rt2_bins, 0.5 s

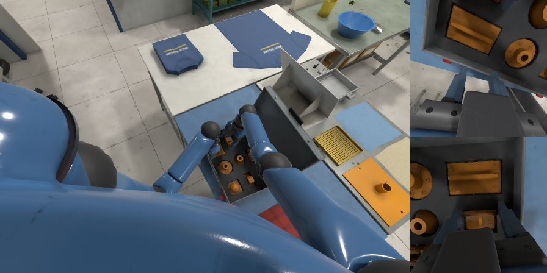R 521 49 44, -26 24 -93, 65 76 1, 71. L 404 113 89, 0 0 -100, -58 -81 0, 44. Base. Camera 90 21 888, 44 16 -89, 34 -94 0

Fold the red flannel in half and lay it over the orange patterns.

0 117 114 155 125 126 118 62 130 125 128 128 128 138 136 128 128 128
